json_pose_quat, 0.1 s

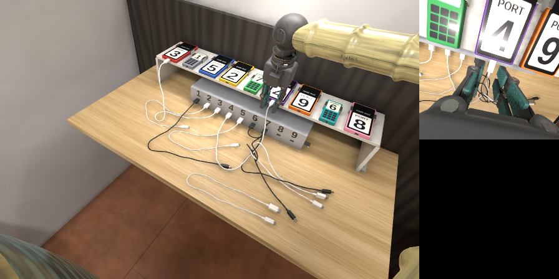R 785 -295 957, 5 -3 -100, -38 -92 1, 28. Camera 145 -172 1427, 68 7 -73, 16 -98 6
{"arm": {"position": [0.785, -0.295, 0.957], "rotation": [0.011, 0.980, -0.196, 0.030], "gripper": 0.028}}

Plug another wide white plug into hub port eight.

{"arm": {"position": [0.784, -0.295, 0.959]}}
